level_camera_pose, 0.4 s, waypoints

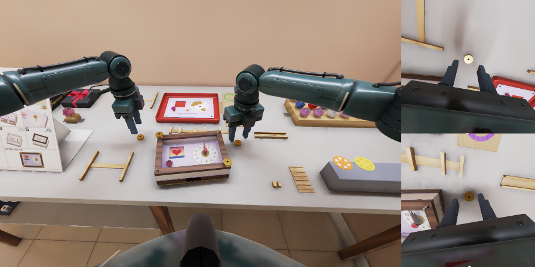R 130 416 418, 0 100 1, 95 0 32, 42. L -222 391 444, 0 100 -1, 0 1 100, 42. Base. Head 0 44. Camera 458, 0 69 72, 100 0 0
R532604354500600501595500532042 L444598361500600499500501600042 B500500500 E500500

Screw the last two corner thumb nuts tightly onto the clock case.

R532604355500600501595500532042 L444604361500600500498500600042
